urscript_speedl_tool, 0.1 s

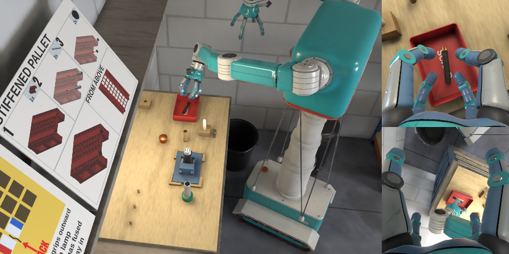R 247 1027 1507, 0 100 0, -49 0 -87, 126, tips 0 -73 123, 72 0 123, 0 72 123, -72 0 123. L -17 1285 1352, -32 74 -59, -86 -48 -14, 42, tips 0 28 123, 27 0 123, 0 -27 123, -28 0 123. Base. Camera 1388, 0 74 67, 100 0 0

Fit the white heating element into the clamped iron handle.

speedl(in_tool([0.000, 0.000, 0.000, 0.00, 0.00, 0.00]), a=5) # right
rq_move(0) # right
set_thumb([0.000, 0.000, 0.000]) # right
set_index([0.000, 0.000, 0.000]) # right
set_middle([0.000, 0.000, 0.000]) # right
set_ring([0.000, 0.000, 0.000]) # right
speedl(in_tool([0.116, 0.004, -0.019, 0.27, -0.25, 0.02]), a=5) # left
rq_move(171) # left
set_thumb([0.000, 0.000, 0.000]) # left
set_index([0.000, 0.000, 0.000]) # left
set_middle([0.000, 0.000, 0.000]) # left
set_ring([0.000, 0.000, 0.000]) # left
set_base([0.000, 0.000, 0.00])
